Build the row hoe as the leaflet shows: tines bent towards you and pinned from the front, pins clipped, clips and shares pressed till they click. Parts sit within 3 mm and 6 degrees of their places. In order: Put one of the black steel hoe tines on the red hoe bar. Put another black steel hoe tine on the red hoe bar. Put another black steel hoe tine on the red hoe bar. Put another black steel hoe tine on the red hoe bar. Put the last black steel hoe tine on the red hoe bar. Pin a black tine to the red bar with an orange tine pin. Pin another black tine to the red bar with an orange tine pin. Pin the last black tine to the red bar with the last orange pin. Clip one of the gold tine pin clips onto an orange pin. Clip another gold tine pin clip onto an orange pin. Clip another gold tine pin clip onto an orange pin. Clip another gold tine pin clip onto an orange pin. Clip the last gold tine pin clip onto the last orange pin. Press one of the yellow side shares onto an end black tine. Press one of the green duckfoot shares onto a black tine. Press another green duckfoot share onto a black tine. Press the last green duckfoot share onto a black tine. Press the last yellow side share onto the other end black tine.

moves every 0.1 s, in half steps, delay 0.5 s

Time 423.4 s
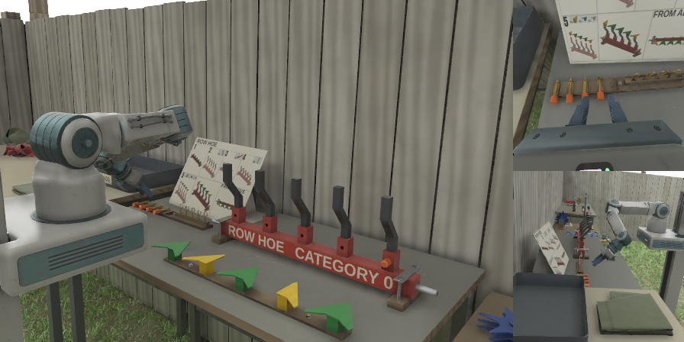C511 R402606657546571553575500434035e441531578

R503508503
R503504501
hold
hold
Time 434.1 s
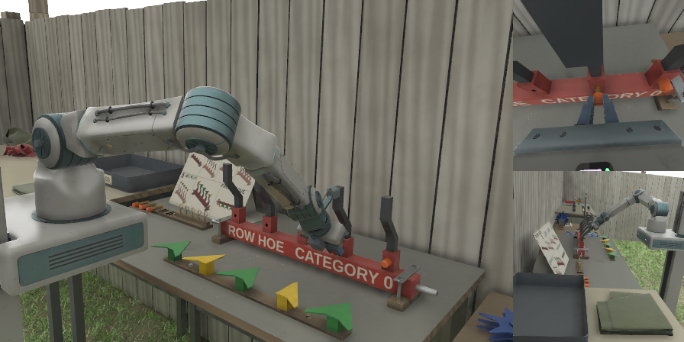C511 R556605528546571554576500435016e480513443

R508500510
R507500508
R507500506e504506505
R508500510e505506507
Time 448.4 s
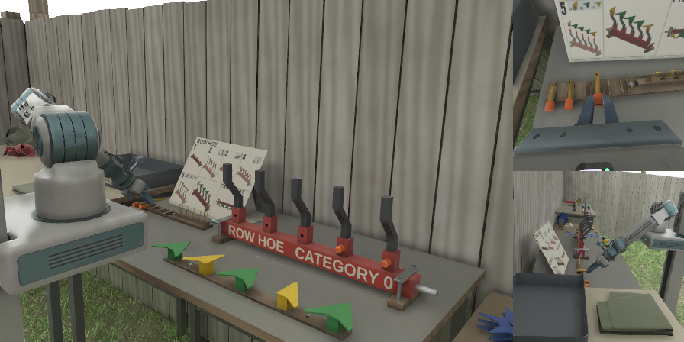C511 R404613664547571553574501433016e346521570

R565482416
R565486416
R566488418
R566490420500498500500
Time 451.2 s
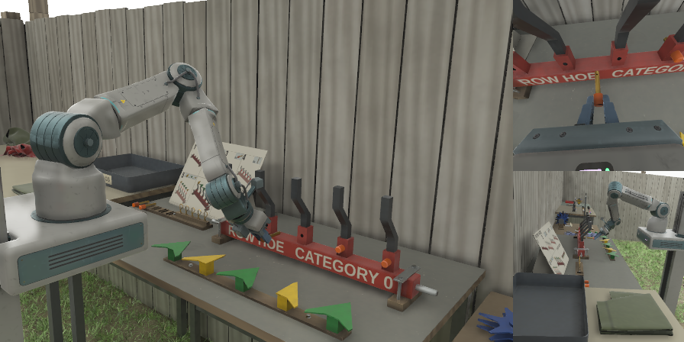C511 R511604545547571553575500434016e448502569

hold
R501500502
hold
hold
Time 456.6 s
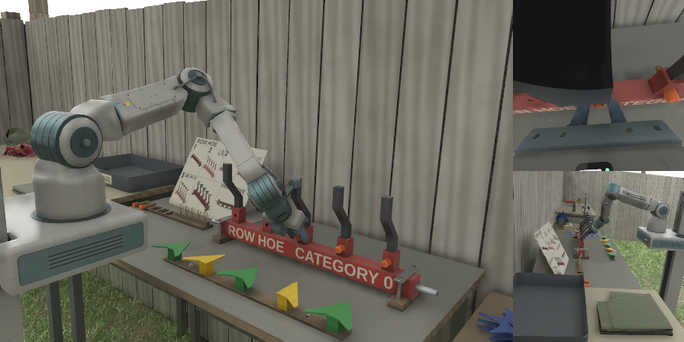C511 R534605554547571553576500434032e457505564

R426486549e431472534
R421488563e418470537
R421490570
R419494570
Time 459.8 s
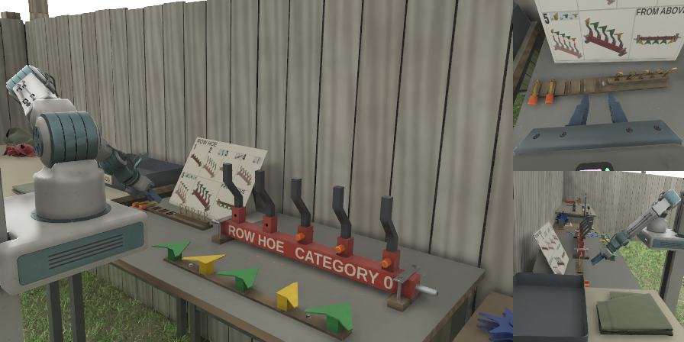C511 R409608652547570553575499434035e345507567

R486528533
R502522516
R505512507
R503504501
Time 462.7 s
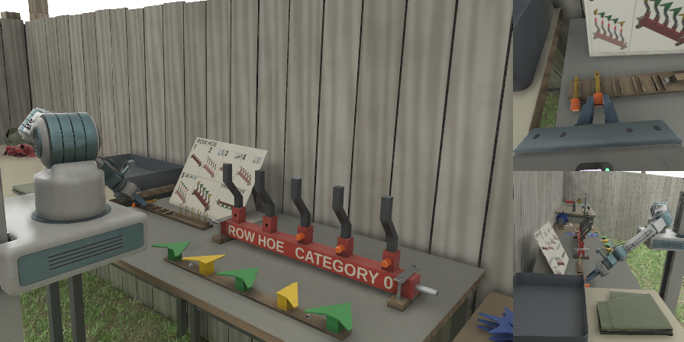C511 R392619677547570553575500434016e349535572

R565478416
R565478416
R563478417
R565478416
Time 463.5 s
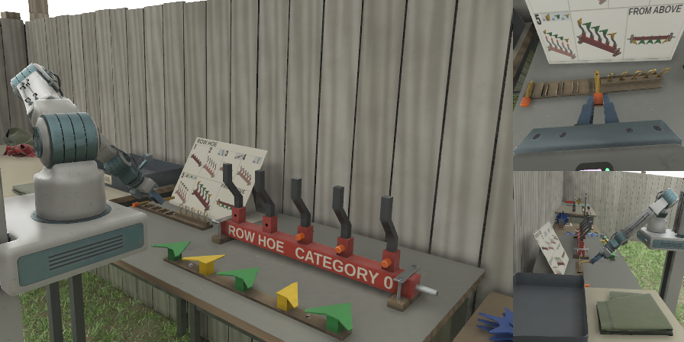C511 R417608645547570554575500434016e349505568

R568486419500500500500e552476513
R571492421e557484517
R573496422e563494520
R574498424e568500522
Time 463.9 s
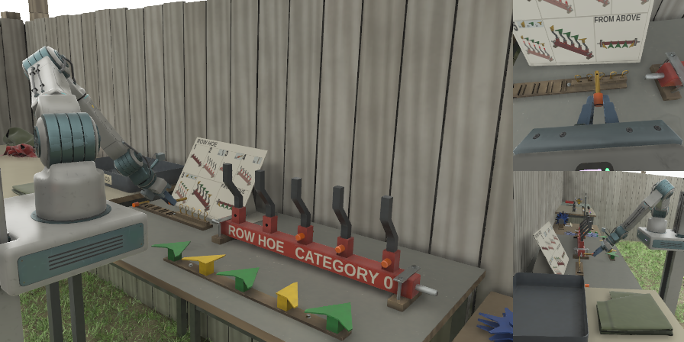C511 R432603627547570553575500434016e357493569

R574500424e573508524
R574504424e577514525
R574506424e583520523
R577506425e590524520
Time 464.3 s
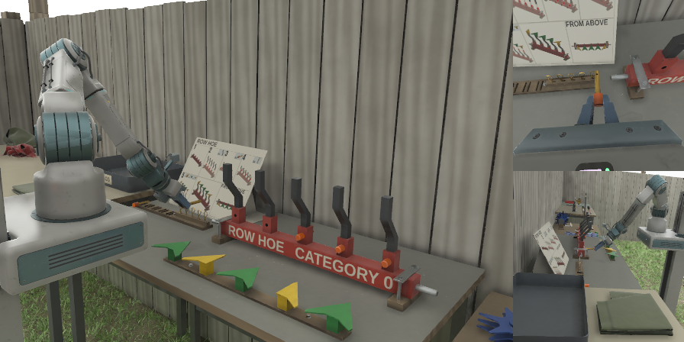C511 R447601609547570554575500434016e368488572

R577504427500498500500e596528518
R575506425e598532513
R576508427e600534506
R576508427e600534499
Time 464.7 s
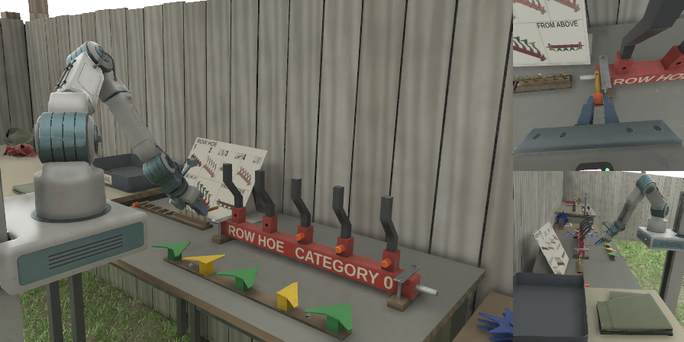C511 R463601593547570553575500434016e384489577

R573506432e593532493
R564506442e583528488
R551506464e560522489
R538506486e534514494
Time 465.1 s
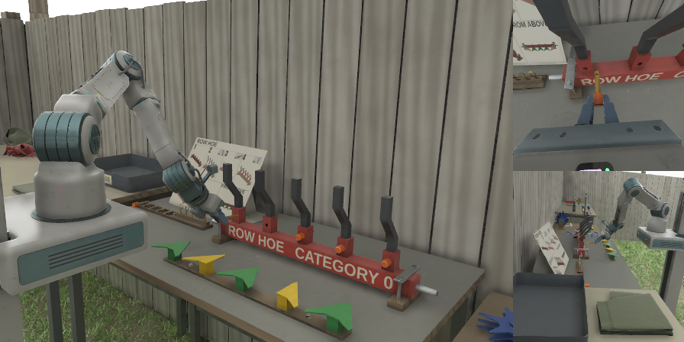C511 R480603576547570554575500434016e405495581

R522504501500502500500e514506497
R510500505e502500499
hold
R501500502
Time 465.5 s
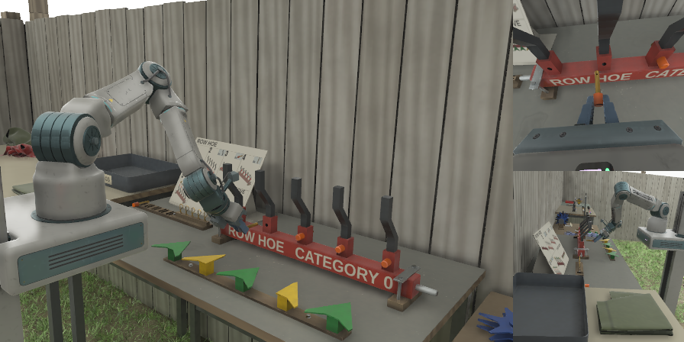C511 R495604563547570554576500434016e425502580

hold
hold
hold
R501500502
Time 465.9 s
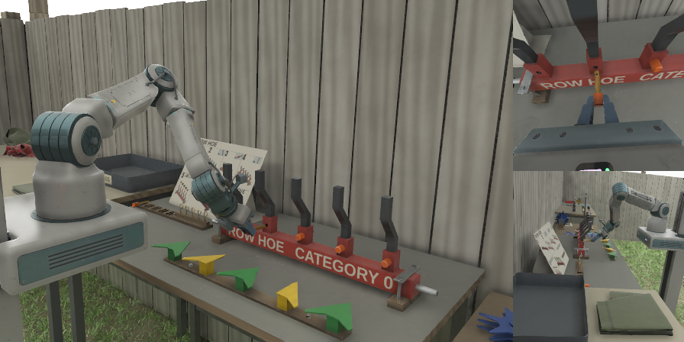C511 R499605563547570554575500434016e430503579

R504500505500498500500
R505500509
R507500508
R505500509
R506498511
R508498510
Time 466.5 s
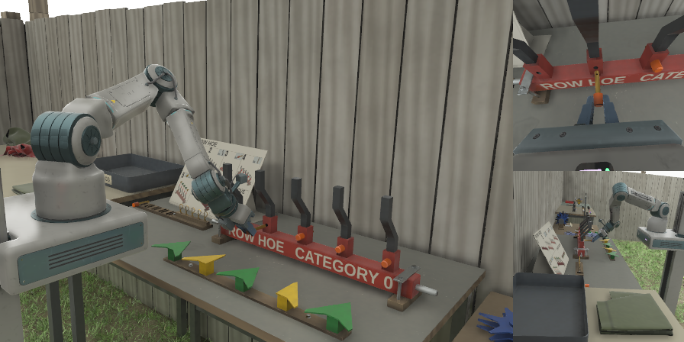C511 R499605563547570554575500434016e429503579

R507500508
R507500508
R507500508
R507500508
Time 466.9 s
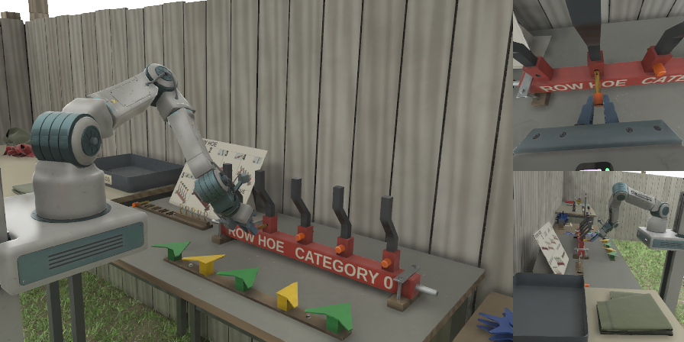C511 R501605565547570554576500435016e430503579

R507500508
R507500508e498504501
R507500508e495504504
R507500508
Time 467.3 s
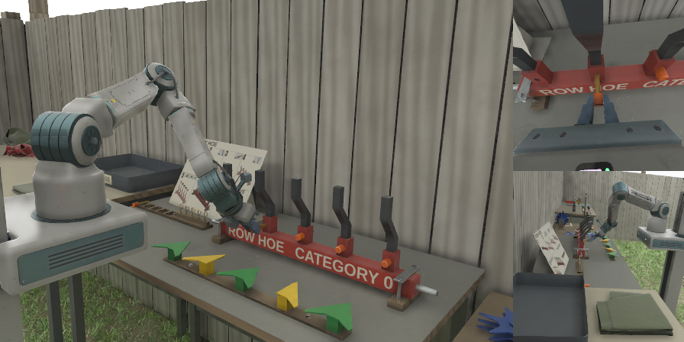C511 R502605567547570554576500435016e430503578

R507500508
R507500508
R507500508
R507500508
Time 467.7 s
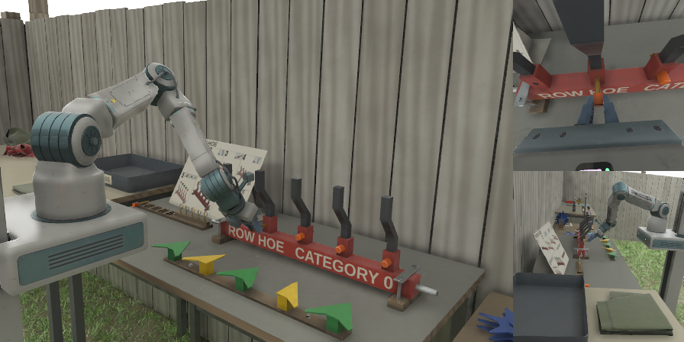C511 R504605569547570554576500435016e430503578

R507500508
R507500508
R507500508
R507500508
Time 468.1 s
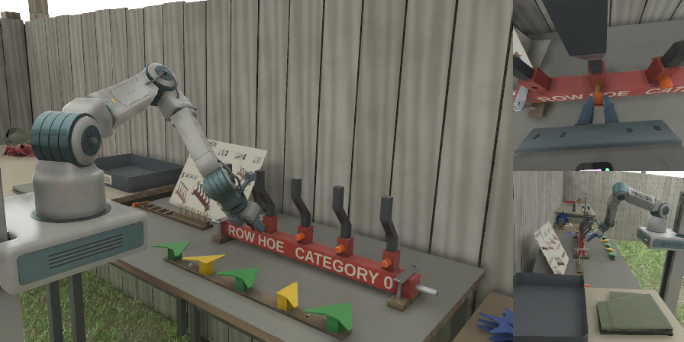C511 R505605571547570554576500435016e429503579

R507500508
R507500508
R507500508
R507500508
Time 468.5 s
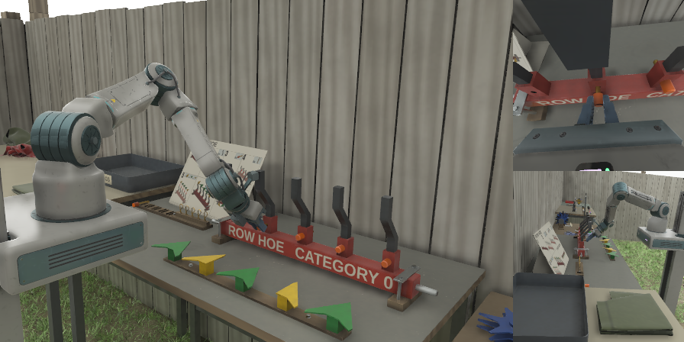C511 R507605573547570554576500435016e430503578

R507500508
R507500508e498504501
R509500512e495508504
R500500500500500500500
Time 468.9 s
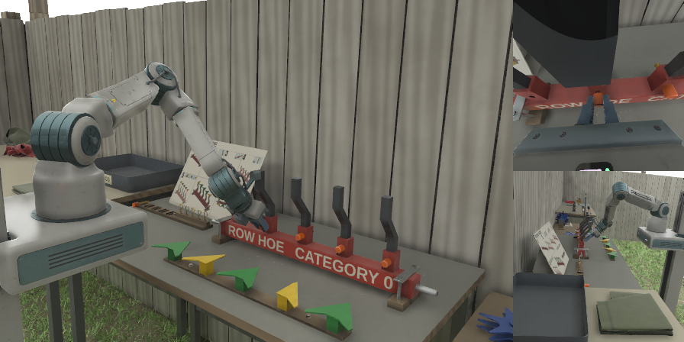C511 R509605574547570554576500435016e430502578

hold
hold
hold
hold
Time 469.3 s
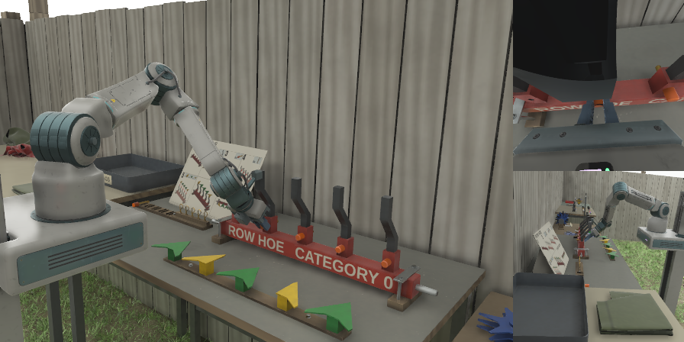C511 R509605575547570554576500434016e430502578

hold
R501500502500500500516
hold
hold
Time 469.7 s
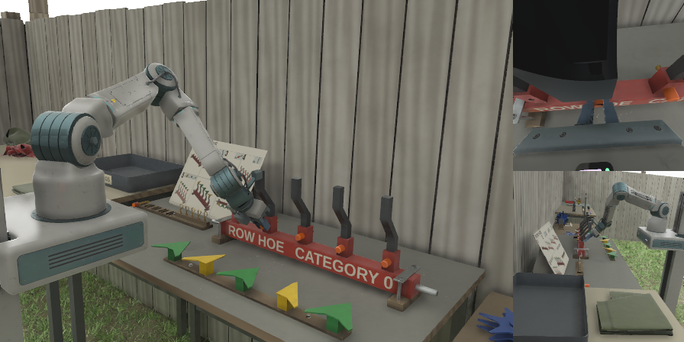C511 R509605575547570554576500435016e430503578

hold
R499500498
R491494486
R478488476
R460484483
R445486501
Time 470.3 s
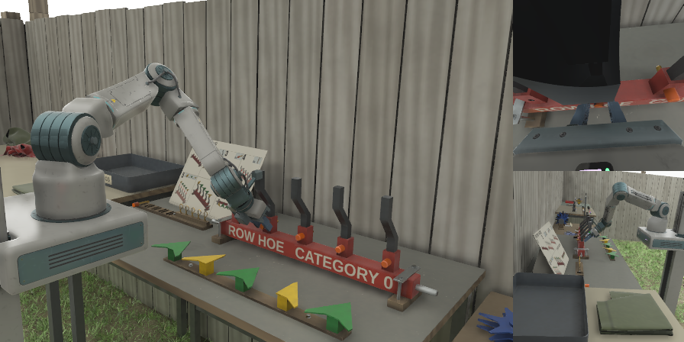C511 R509605576547570554576500435032e430503578

R432488529
R425490551e416474510
R422492565e405476507
R419494570e403478504
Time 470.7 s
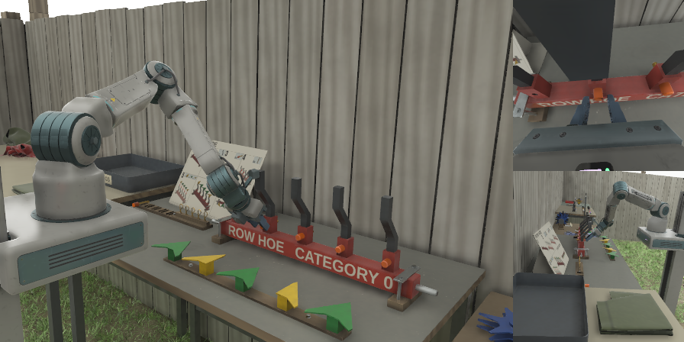C511 R506604572547570554575500434032e429501578

R419496570
R419498568
R419500570e410486488
R421500570e410494486
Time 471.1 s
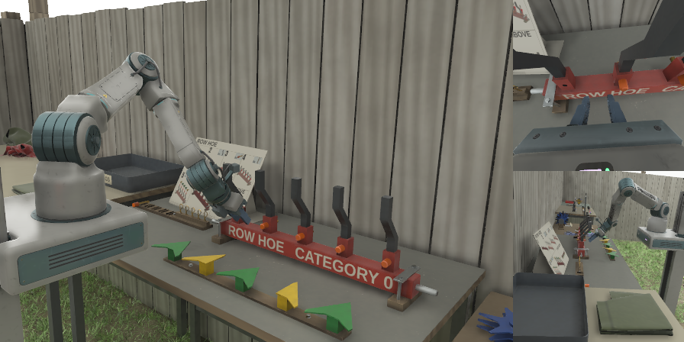C511 R491601580547570554576500434032e417496579

R420502572499500498500e415494484
R420504572e422498484
R421506570e428508484
R421508570500500500503e432510483
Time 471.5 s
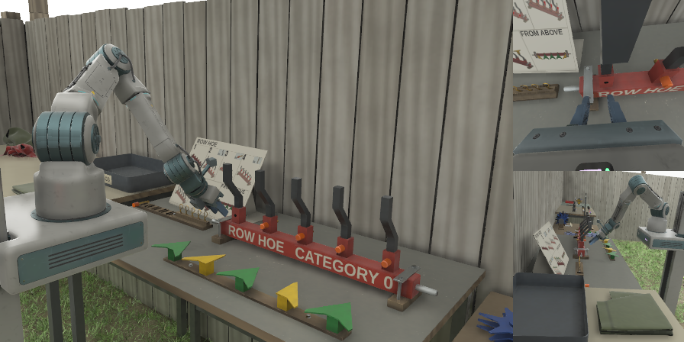C511 R473600595547570554575500434032e397490579

R421510570e434514482
R421512570e436520483
R421512570e441524484
R419510570e445526484
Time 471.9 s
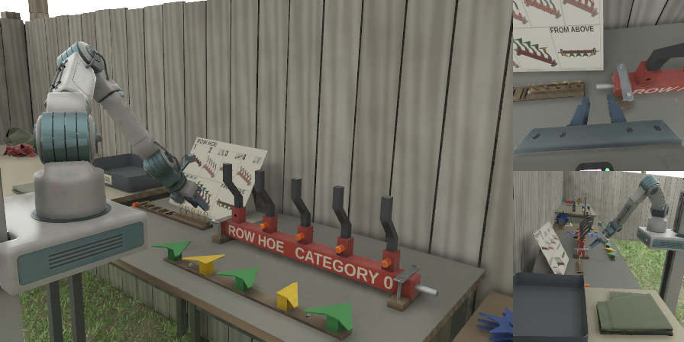C511 R455601611547570553575500434032e378489576

R421510570e448532485
R421508570
R421508570
R419508570
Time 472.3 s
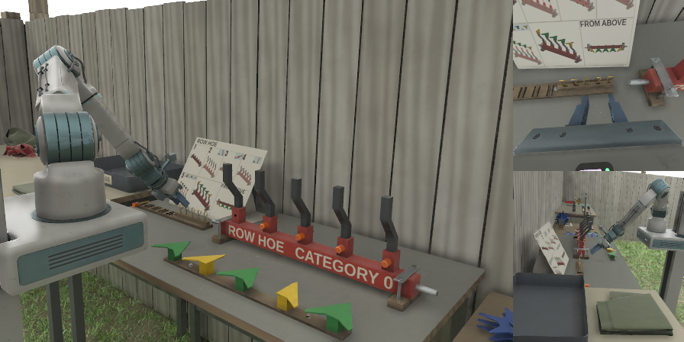C511 R438603626547570553575500434035e363492572

R420508572
R422508571
R421508570
R419508570
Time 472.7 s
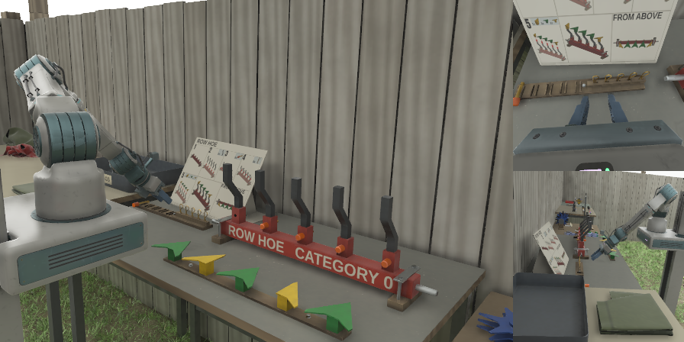C511 R420605641547570553575500434035e352499568

R419508570
R422506571
R429510569
R440518563
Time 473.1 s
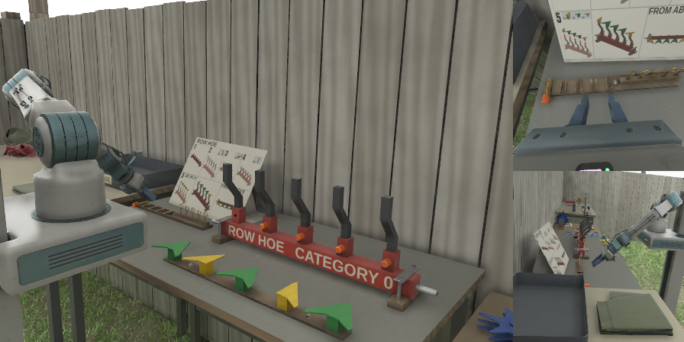C511 R402607657547571553575500434035e344508566

R462526548
R488528532
R502520516
R503510508
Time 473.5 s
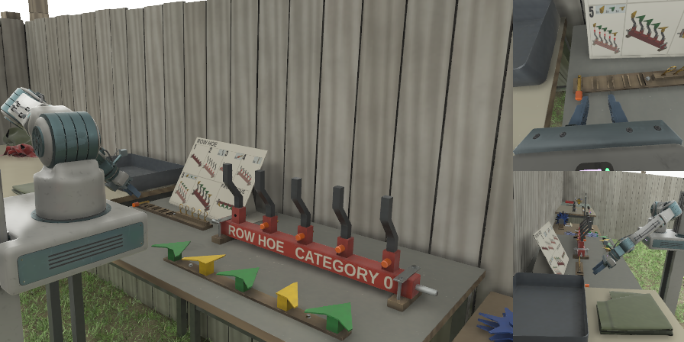C511 R385609672547571553575500434035e341521567

R501504504
R503502501
hold
hold
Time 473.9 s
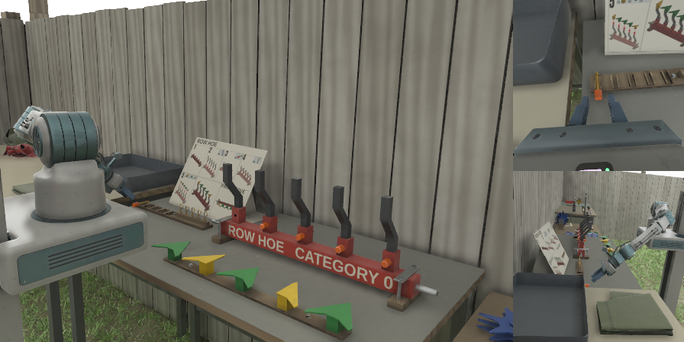C511 R378614681547571553575500434035e346533571

hold
hold
R507518508500502500500
R514534516
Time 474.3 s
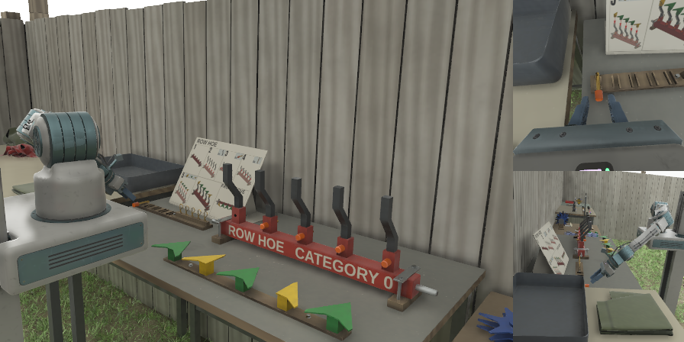C511 R379616682547571553575500434035e348535572

R520542518
R514534516
R509520507
hold
hold
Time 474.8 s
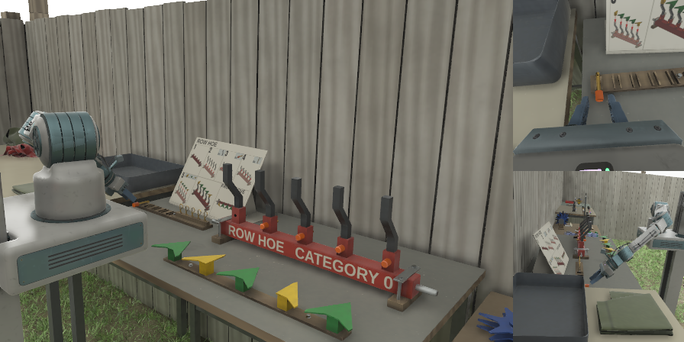C511 R380618683547571553575500434035e349537572

hold
R500500500501500502465
hold
hold
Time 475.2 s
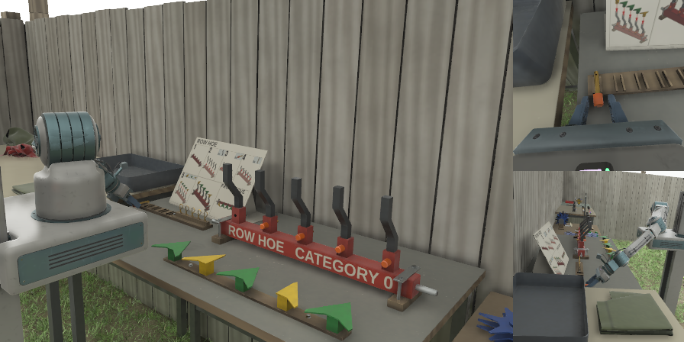C511 R382624686547571553575500434035e356545575

hold
R499490498
R501472497
R508460482
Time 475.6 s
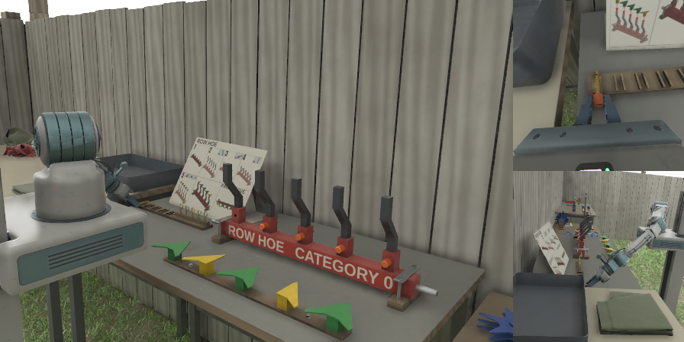C511 R382624686547571553575500434021e356545575

R521464458
R535476432
R544486411499500498500
R551490400
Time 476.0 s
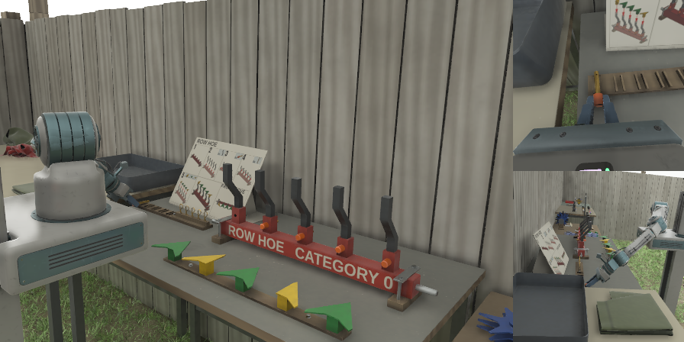C511 R382623685547571553575500434016e355544575

R557490400
R563488404
R566486407
R569482410
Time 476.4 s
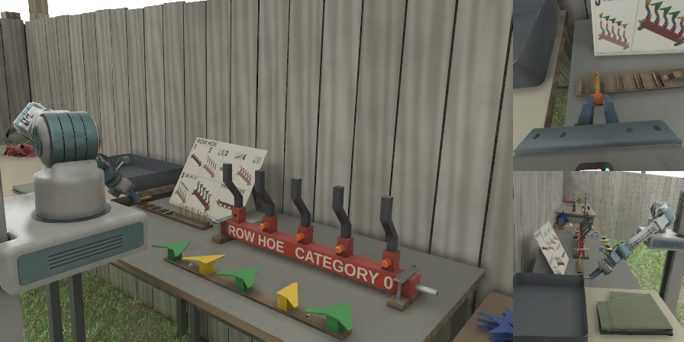C511 R388616675546571554575501434016e347531571

R573478415
R577476420
R579472426
R583468431e545452513
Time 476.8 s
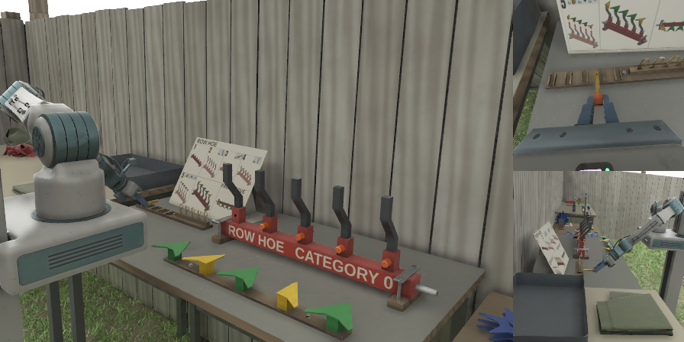C511 R400614654546570554575500434016e340516565

R585466437
R587464440
R589464441
R589468440
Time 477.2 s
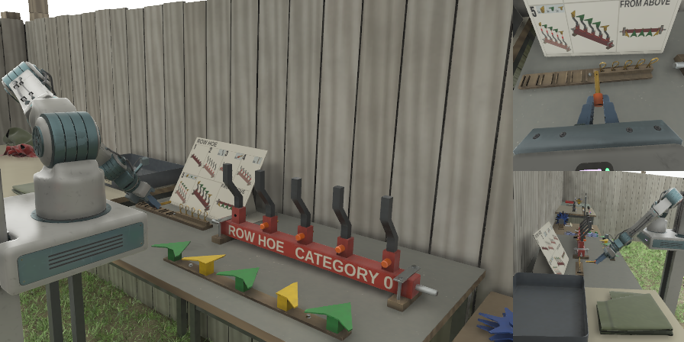C511 R416609636547570553575500434016e345504565

R588472438e573468513
R584480433e571478514
R581488425e573488518
R577498420500500500500e572502522
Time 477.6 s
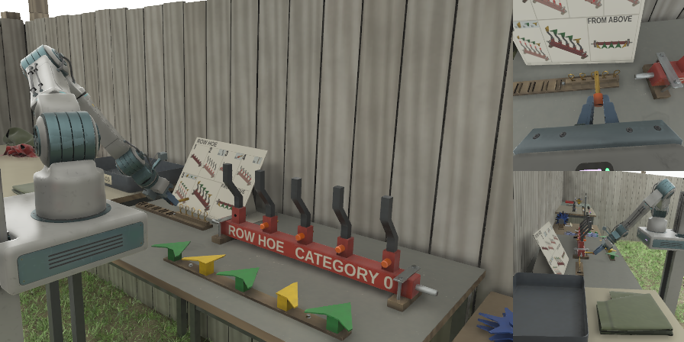C511 R435601622547570553575500434016e356492569

R571512416e572520527
R558524415e569538530
R545534419e560552531
R533534439e550552526
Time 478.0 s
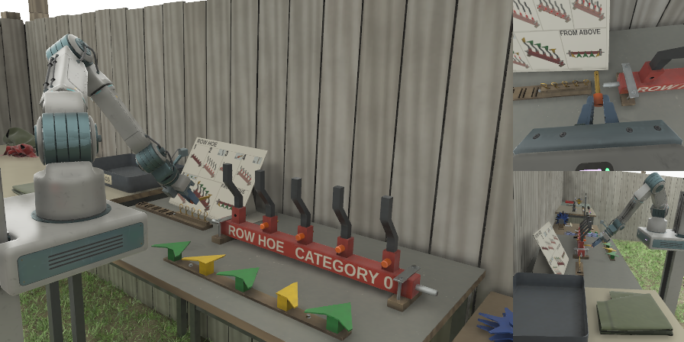C511 R452597610547570553575500434016e372485572

R528526466e539540518
R521516488e525522510
R511508500e511510502
R504502505e504502499
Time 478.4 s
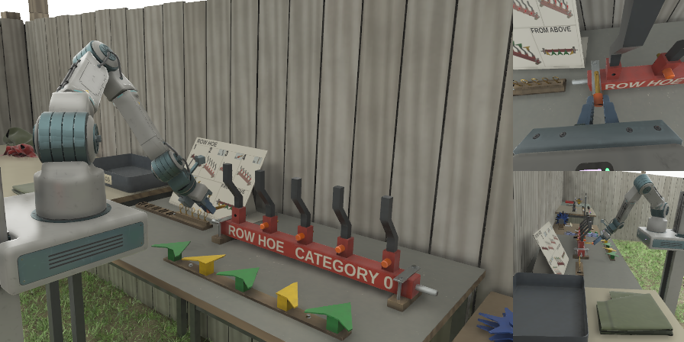C511 R468600590547570553575500434016e388489577

Re502500499
R503498501
R503500501
hold
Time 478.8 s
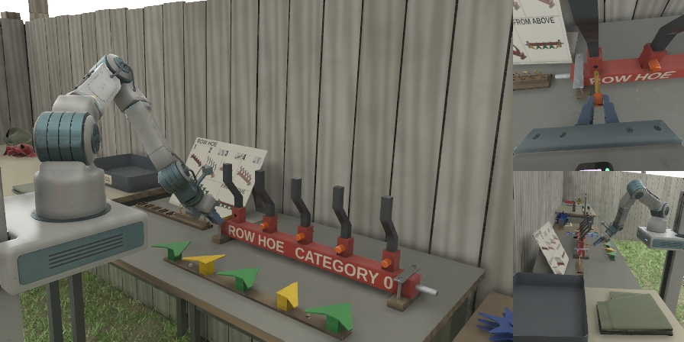C511 R474605583547570553575500434016e397497582

hold
hold
R501500502501498502500
R504500505
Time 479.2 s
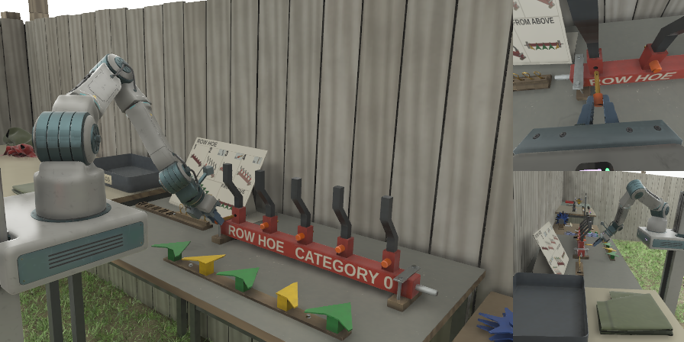C511 R474605584547570553575500434016e397497582

R507498508
R507498508
R505500509e498504501
R507500508e498504501
R507500508e502502499
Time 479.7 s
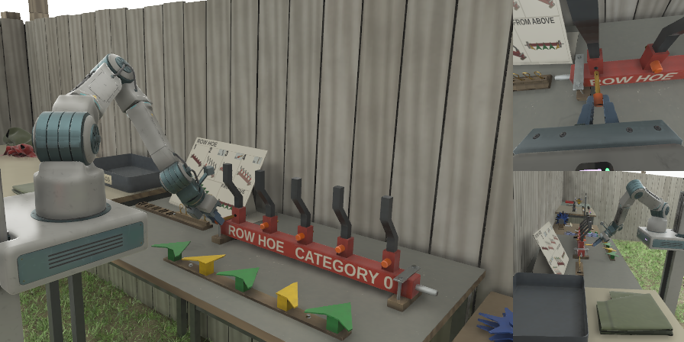C511 R475605585546570554576500435016e398497582

R507500508e504500499
R507500508e504500500
R507498508e504500500
R507500508
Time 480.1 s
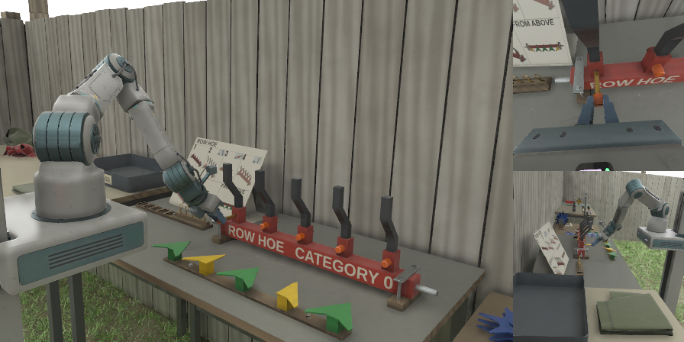C511 R476605586546570554576500435016e399497582

R507500508
R505500509
R507498508
R507500508
